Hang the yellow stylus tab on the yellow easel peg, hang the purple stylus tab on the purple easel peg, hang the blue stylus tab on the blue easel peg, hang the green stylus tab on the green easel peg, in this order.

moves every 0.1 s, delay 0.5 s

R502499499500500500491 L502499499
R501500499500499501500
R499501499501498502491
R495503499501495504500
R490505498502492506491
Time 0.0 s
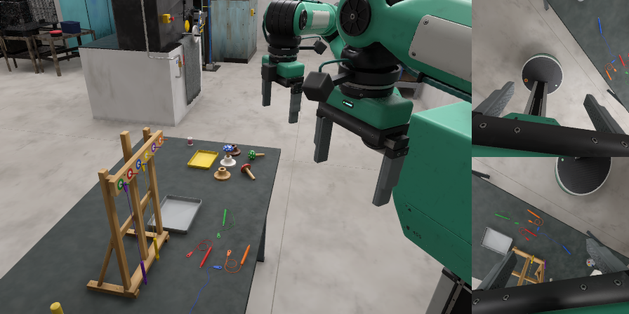C529 R525584451499600500545500411110e577544528 L539570354501600500455500589110e592530279

R484508497504488509500
R480510497505485511491
R476513497507482513500
R473513497509480514491
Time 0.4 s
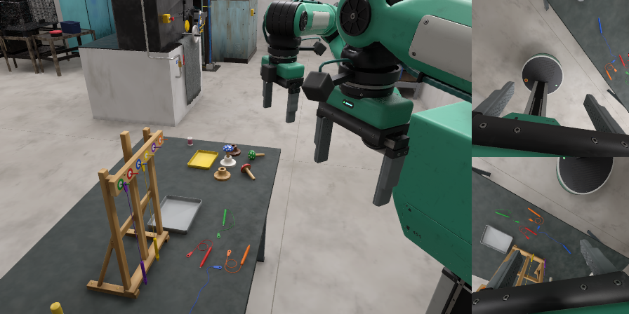C529 R524585451498600501547502412091e576544528 L539570354501600500455500589110e592530279

R470513496511479513500
R469513496513479513491
R468513497515479513500
R469512498516479512491
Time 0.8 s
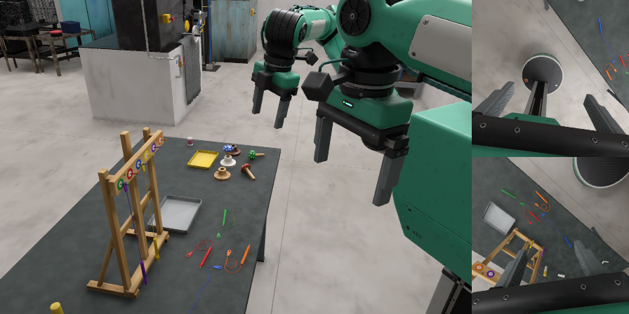C529 R516589450484599505562514423073e572546528 L539570354501600500455500589110e592530279

R469511498517479511500
R469511498518479510491
R469511499519479509500
R470511500520479509491
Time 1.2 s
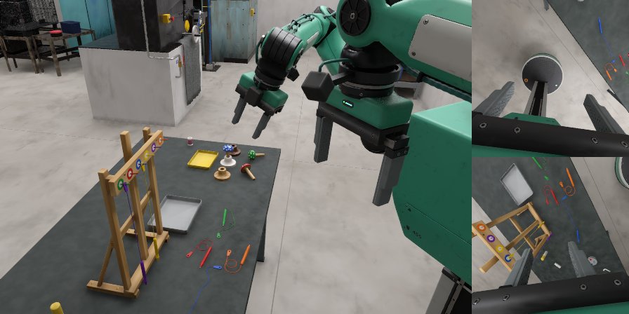C529 R503595449463592514577539449056e565547526 L539570354501600500455500589110e592530279

R472511500520480509500
R474512501521480508500
R476512502523480508500
R478512502523481508500
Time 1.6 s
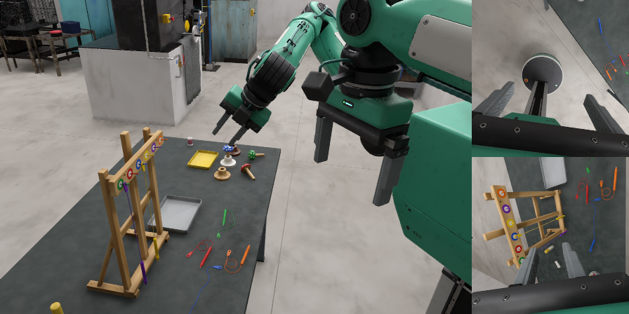C529 R489600448444580522580559487038e558543521 L539570354501600500455500589110e592530279

R480513502523481508500
R482514502524482508500
R484514503525484509500
R485514503526486509500
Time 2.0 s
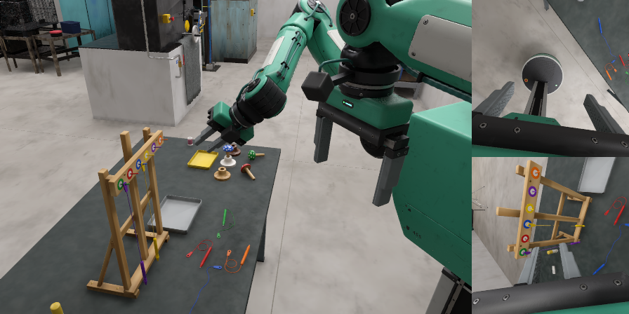C529 R476606449429566525570565529029e552540516 L539570354501600500455500589110e592530279

R484514502526487509500
R483514502526489509500e469498469
R481514504525491509500
R479513504524493508500e469509473
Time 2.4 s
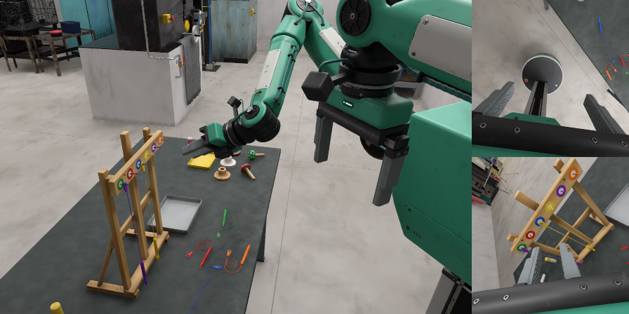C529 R467612449415548524550554567029e546538510 L539570354501600500455500589110e592530279

R481511503520495507500e474518486
R484509503516496506500e479518492
R490506503511498504500e485512491
R495503502507499503500
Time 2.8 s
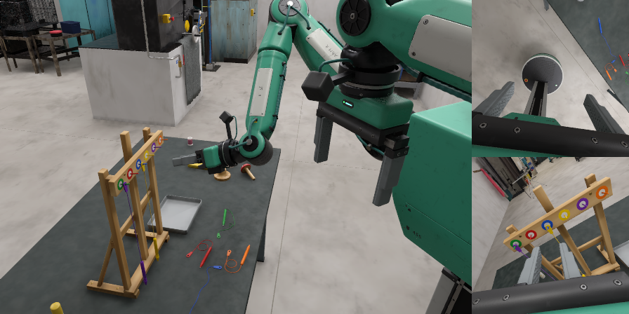C529 R459619450406527523530528591029e535536499 L539570354501600500455500589110e592530279

R499500500
hold
R502498499501500500500
hold
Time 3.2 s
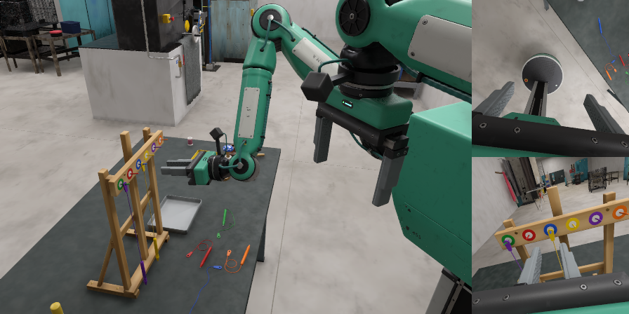C529 R451624452403511521522504598029e524542492 L539570354501600500455500589110e592530279

R501499500500500500497
R500498501500501500500
R498496502500504501500
R494495503501506501500
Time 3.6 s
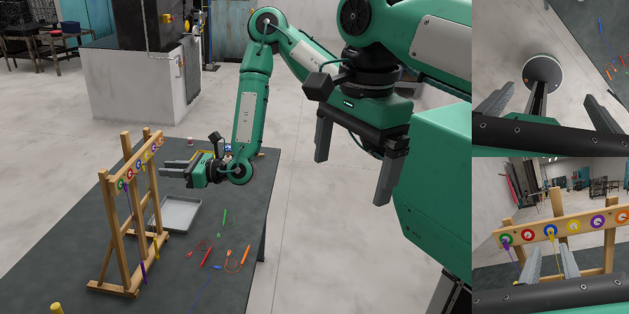C529 R450625452403509521521500598029e522543490 L539570353501600500455500589110e592530279

R489496504501506501500
R485498504501505500500
R482501505500502500497
R481502504500500500497
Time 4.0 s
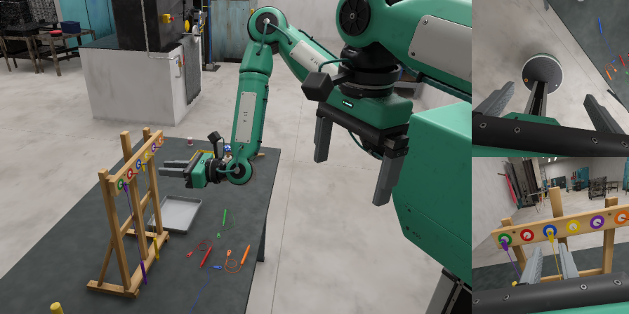C529 R449625452403508522522500597026e522543489 L539570354501600500455500589110e592530279

R483502504
R486501503
R491500502
R496499500
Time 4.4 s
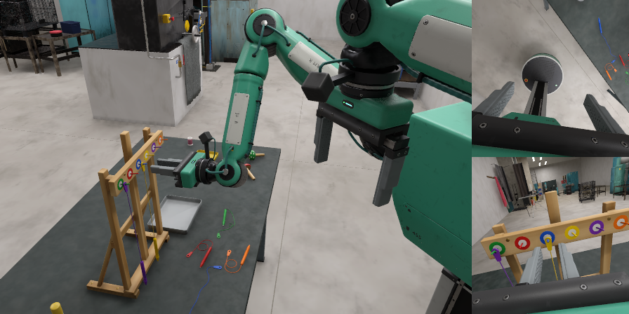C529 R443624454405507530530499595025e520544487 L539570353501600500455500589110e592530279

R499499499
hold
hold
R502498500500500501477
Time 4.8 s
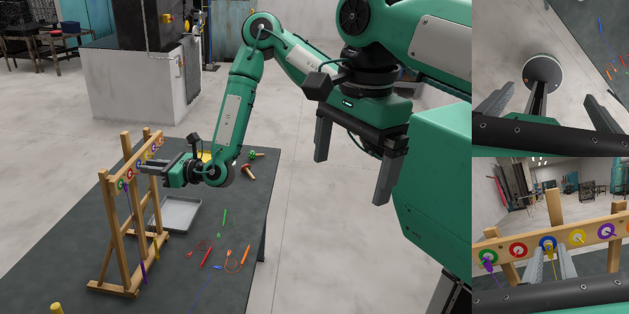C529 R436626456405508530530499595023e518546486 L539570354501600500455500589110e592530279

hold
hold
hold
hold
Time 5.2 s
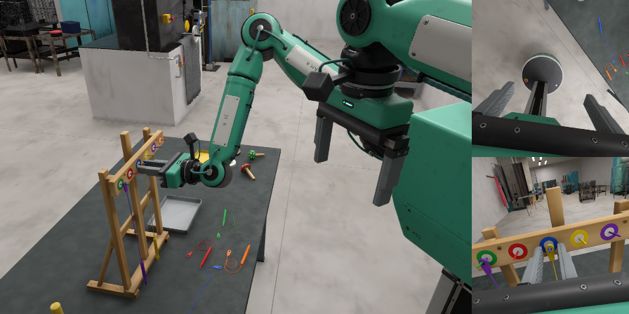C529 R434626456405508530530499596023e518546486 L539570354501600500455500589110e592530279

R502497499
R503497499
R506497499
R510497498
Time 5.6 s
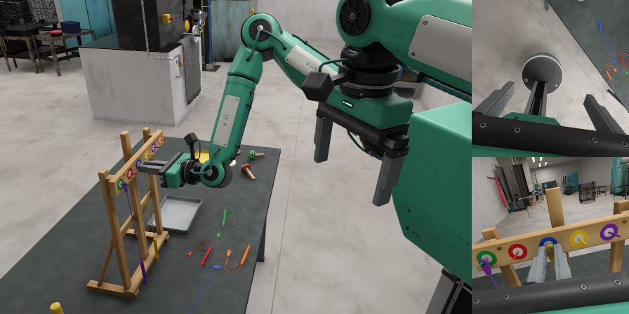C529 R434626456405507530530499596012e518546486 L539570354501600500455500589110e592530279

R514496497
R516495497
R516496497
R514496499500500500500
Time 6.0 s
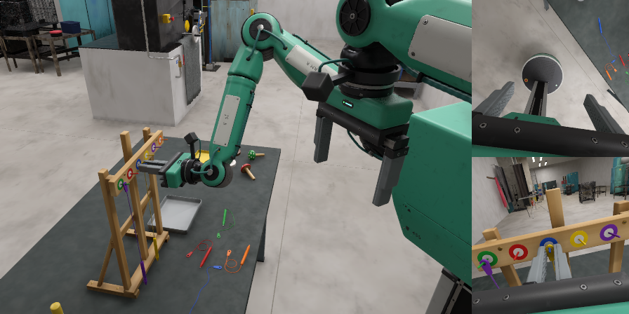C529 R435625456405507530530499596012e518546486 L539570354501600500455500589110e592530279

R511497503500499499500
R508498507499498498500e508495508
R506498512499496498500e512494512
R506499515499495497500
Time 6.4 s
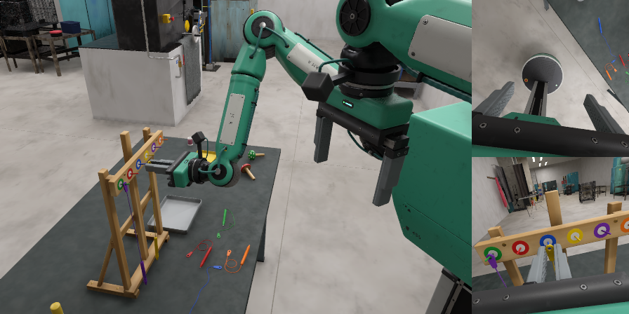C529 R440624455405507529529499596012e519545487 L539570354501600500455500589110e592530279

R505500516499496497500
R503499515499496498500
R500500513499497498500
R498500511
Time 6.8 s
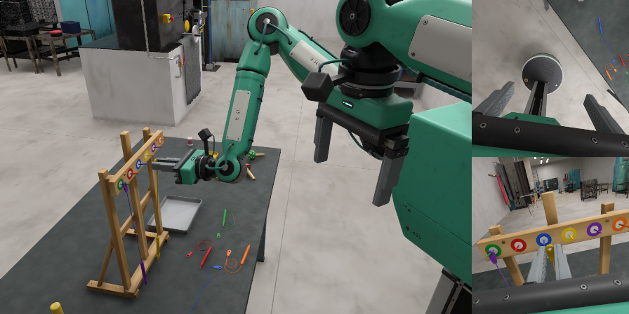C529 R444624457404509527527499596012e522543490 L539570353501600500455500589110e592530279

R498499507
R499499503
hold
hold
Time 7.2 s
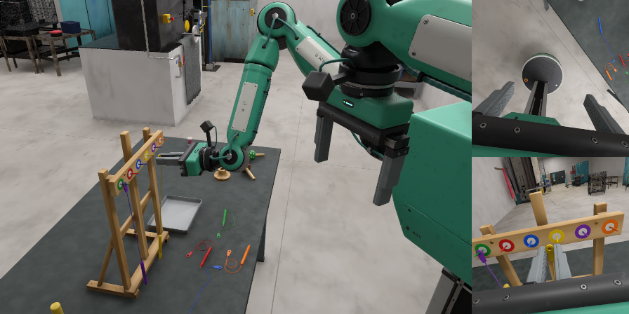C529 R445624464403513521521500598012e529541497 L539570354501600500455500589110e592530279

hold
R502498500
hold
hold
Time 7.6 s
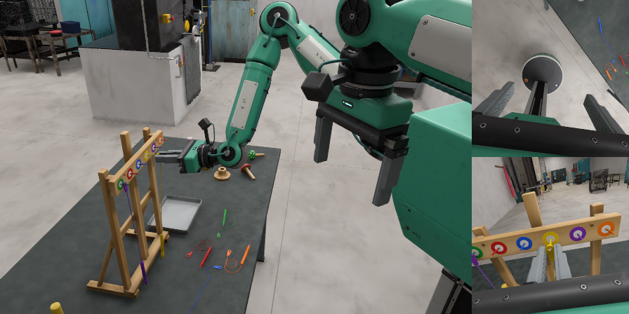C529 R443624467403514520521500598012e531541499 L539570354501600500455500589110e592530279

hold
hold
hold
hold
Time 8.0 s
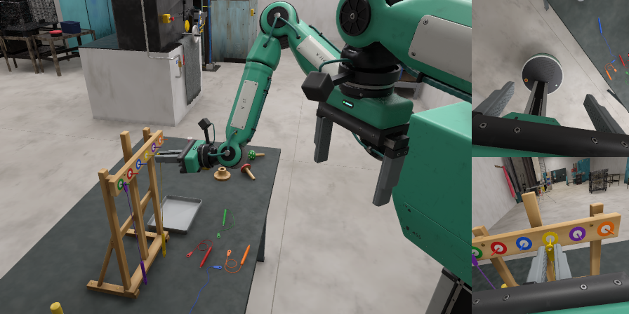C529 R443624467403514520521500598012e531541499 L539570354501600500455500589110e592530279

hold
hold
hold
hold
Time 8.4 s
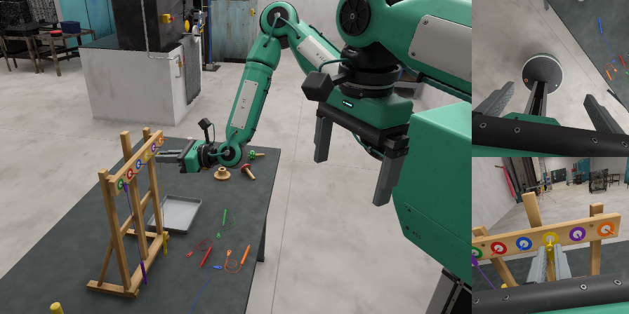C529 R443624467403514520521500598012e531541499 L539570354501600500455500589110e592530279

hold
hold
hold
hold
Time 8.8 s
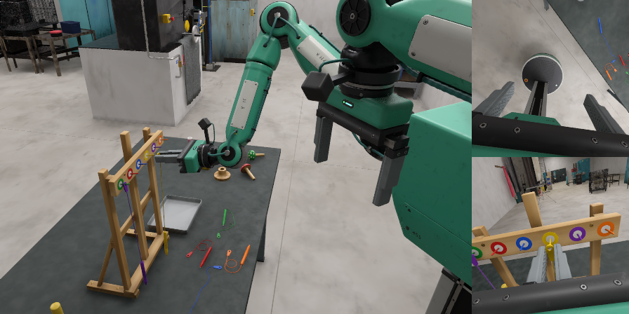C529 R443624467403514520521500598012e531541499 L539570354501600500455500589110e592530279

hold
R501499500
R499499500
R498499501
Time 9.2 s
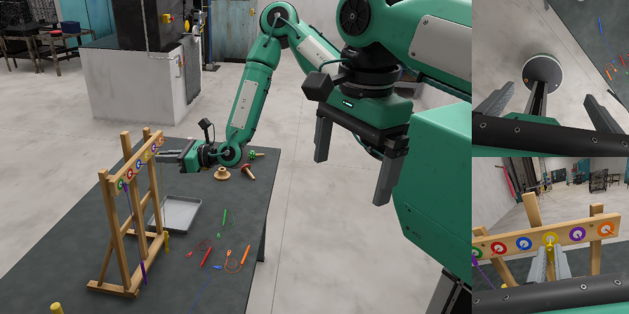C529 R443624467403514520521500598012e531541499 L539570354501600500455500589110e592530279

R497500502
R496500501
R496500501
R495499501
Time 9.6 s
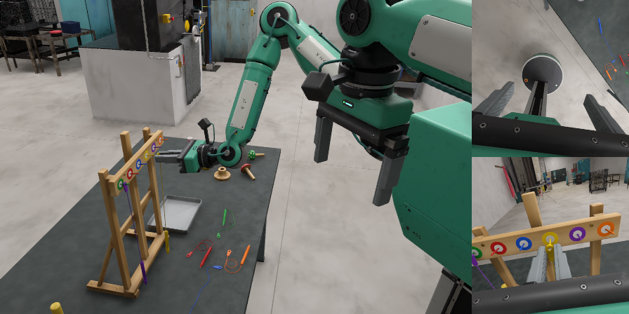C529 R443624467403514520521500598012e531541499 L539570354501600500455500589110e592530279

R494499501
R493500501
R495501501
R497500501
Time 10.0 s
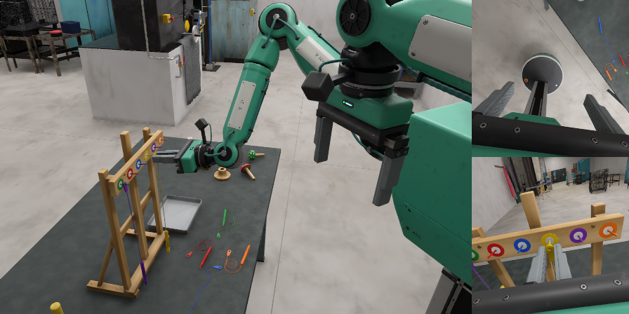C529 R441625467403514520521500598012e530542499 L539570354501600500455500589110e592530279

R499499500
hold
hold
hold
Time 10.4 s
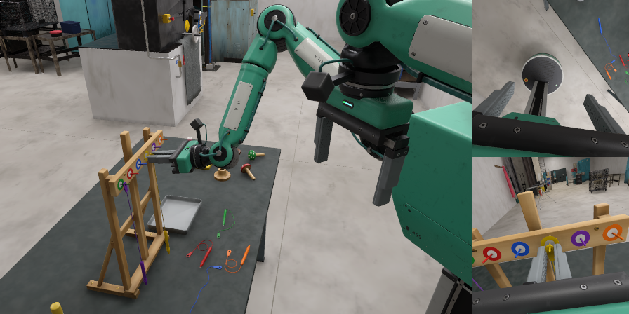C529 R438625468403514520521500598012e529543499 L539570354501600500455500589110e592530279

R501498500
hold
hold
hold
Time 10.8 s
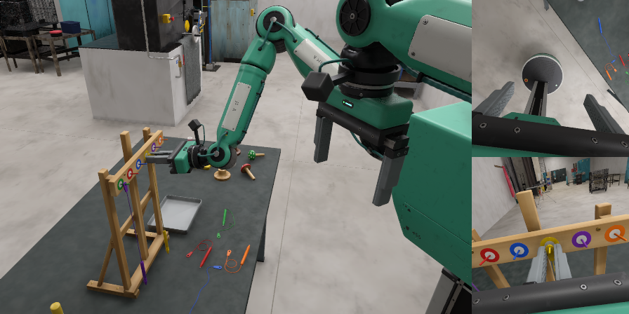C529 R437626468403514520521500598012e528543499 L539570354501600500455500589110e592530279

hold
hold
hold
hold
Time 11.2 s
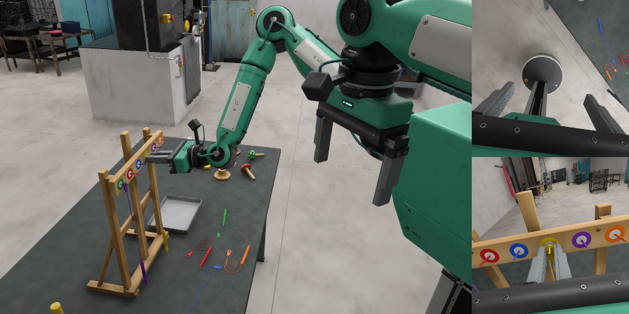C529 R436626468403514520521500598012e529543499 L539570354501600500455500589110e592530279

hold
hold
R502499499500500500516
hold
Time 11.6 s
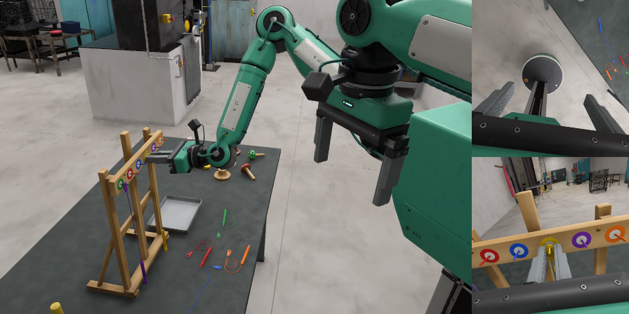C529 R436626468403514520521500598012e529543499 L539570354501600500455500589110e592530279

hold
R502498500
hold
R504498499
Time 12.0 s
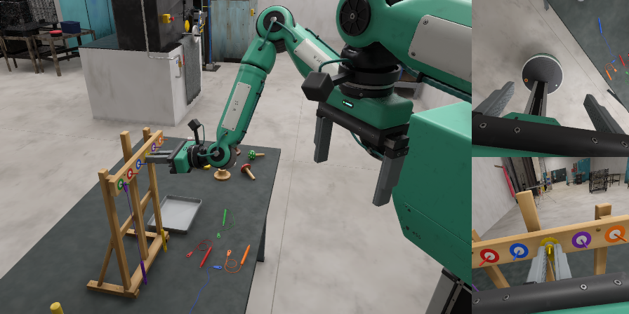C529 R436626468403514520521500598012e529543499 L539570354501600500455500589110e592530279

R507498498
R512496497e501496498
R518495496e503494499
R518495493e501496498
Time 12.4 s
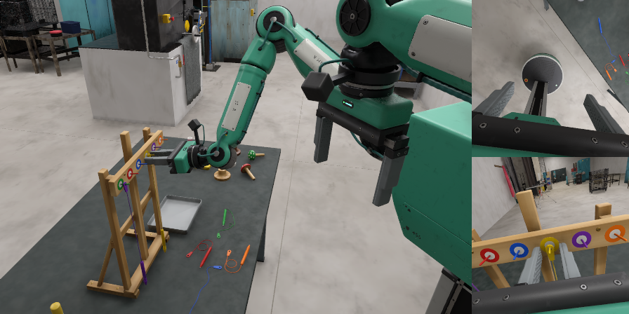C529 R436626468403514520521500598028e529543499 L539570354501600500455500589110e592530279

R512496488e496499495
R504497479501500501500e488503488
R497499467501500502500e479507480
R492499457500500502500e473507470
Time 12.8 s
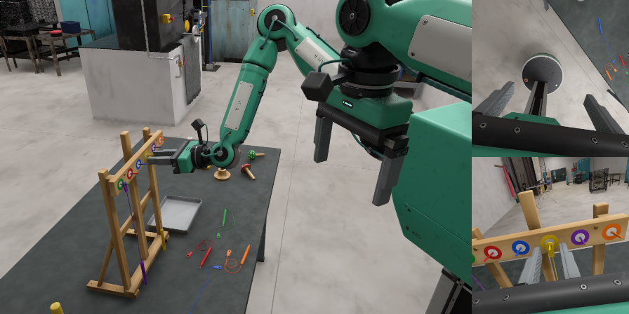C529 R440625468403514520521500598028e529542499 L539570354501600500455500589110e592530279

R490498449500499502500e472513472
R491498448501499502500e473517474
R493499453501500502500e476520479
R495498463500500502500e481518483 L503499501
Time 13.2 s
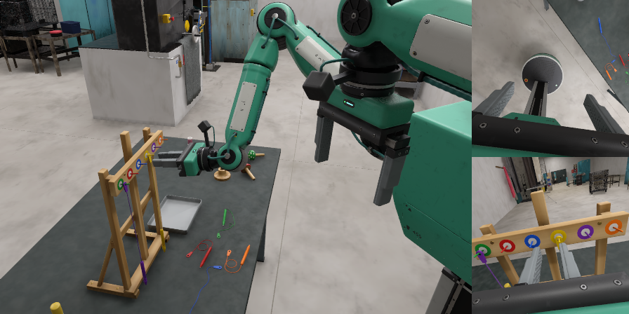C529 R443624461403513520521499598028e528541497 L539570354501600500455500589110e592530279

R497498475e488510485
R499498486500499501500
R501498494
R501498498
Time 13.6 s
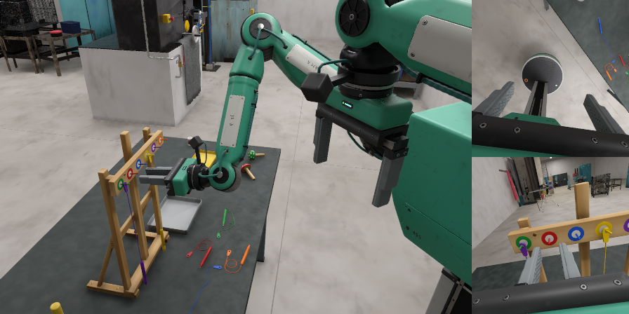C529 R439625440403510520520499598028e517546485 L539570353501600500455500589110e592530279

hold
hold
hold
hold
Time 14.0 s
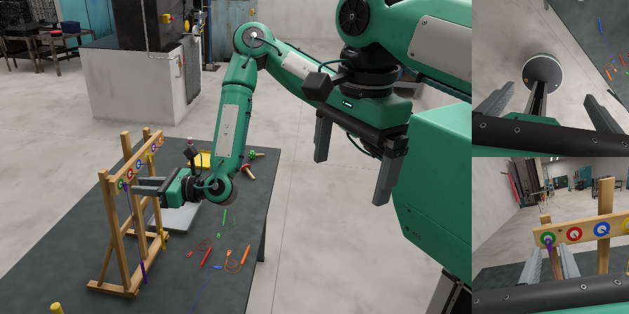C529 R437625430402509520520500598028e512551479 L539570354501600500455501589110e592530279

R502498500
R504497500
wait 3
R500499499500502500500
R498500499501505500497
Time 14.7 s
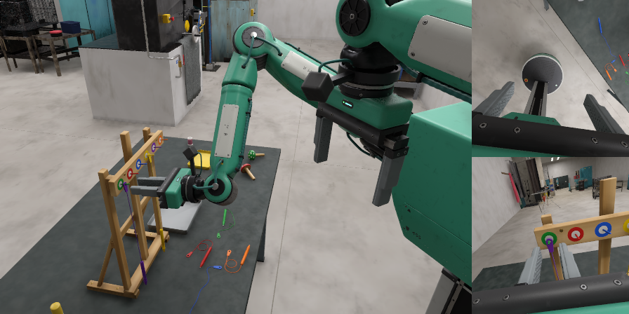C529 R437624430402509520520500598028e512550479 L539570354501600500455500589110e592530279

R494500500501506501500
R491501501501505501500
R489501502500503500500
R489501503
R491500502
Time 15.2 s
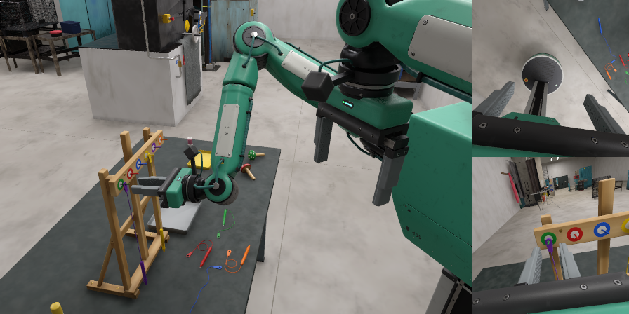C529 R437624430403509521521500598028e512550479 L539570354501600500455500589110e592530279

R495499501
R498499500
hold
hold
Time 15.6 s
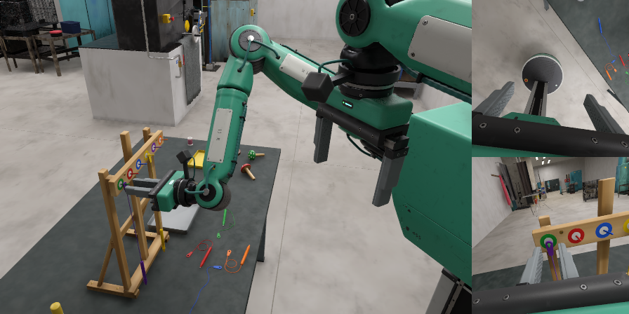C529 R433625431404508528528499596025e509552475 L539570353501600500455500589110e592530279

R502498499500500500475
hold
hold
hold
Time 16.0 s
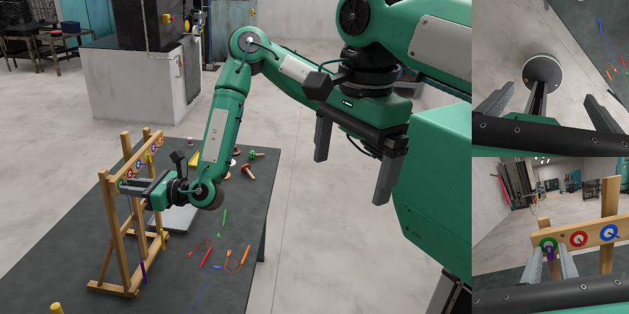C529 R430626431404508528528499596025e509552474 L539570354501600500455500589110e592530279

hold
R502498500
R503497499
R506496499
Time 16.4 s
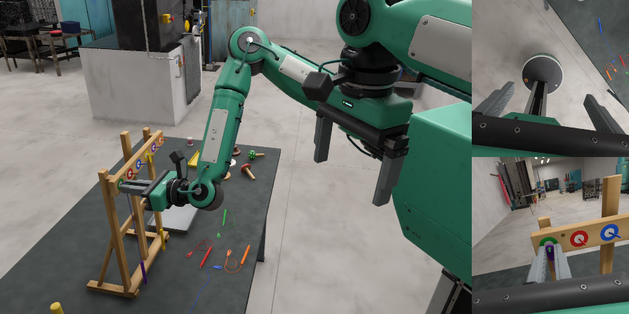C529 R430626431404509528528499596012e509552474 L539570354501600500455500589110e592530279

R510496498
R514496497
R516496497
R518496498
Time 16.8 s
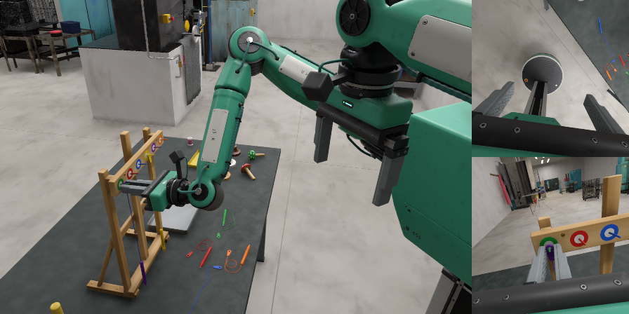C529 R430626431404509528528499596012e509552474 L539570354501600500455500589110e592530279

R518496501
R517496506500499500500
R516497512500498499500
R515498521499497498500
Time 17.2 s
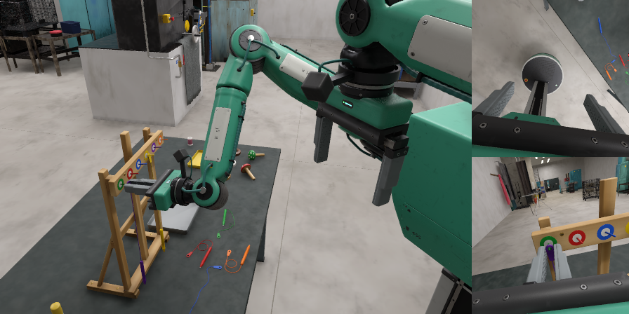C529 R433625431404509528528499596012e510551475 L539570354501600500455500589110e592530279

R514498528498497498500
R513498534499497498500
R512499538499497498500
R511499540499498499500
